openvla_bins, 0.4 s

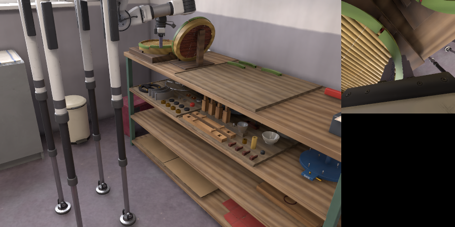R -65 -457 1934, -2 90 44, 9 44 -89, 19. Base. Camera 1365, 2 -90 -44

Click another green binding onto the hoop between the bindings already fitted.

128 128 130 128 128 128 22 128 128 128
